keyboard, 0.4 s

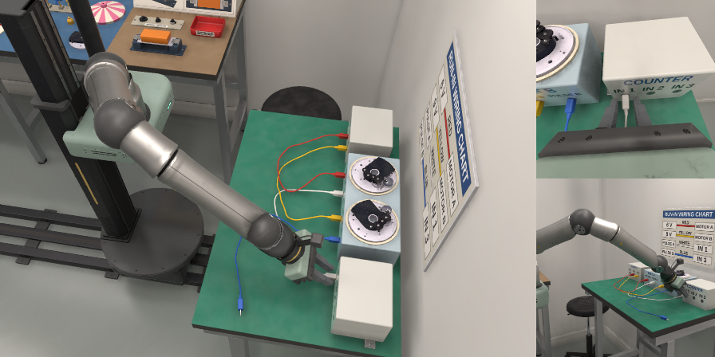R 145 993 476, 69 72 -11, -16 0 -99, 27. Camera 1042, 0 79 61, 100 0 0

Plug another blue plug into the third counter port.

> a25 r19 w1 e6
